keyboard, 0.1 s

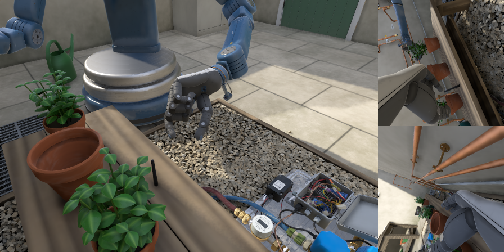R -538 223 523, 99 -1 -12, -11 42 -90, 136, tips 21 -16 175, 30 148 177, 6 149 178, -18 150 173, -40 147 146. L -17 382 497, -9 36 -93, 100 0 -10, 28, tips 21 -32 177, 22 -101 178, 9 -61 105, -14 -57 94, -30 -55 84. Camera 775, -1 59 81, 100 2 0

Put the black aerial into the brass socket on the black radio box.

L> a15 r1 s7 k1 e2
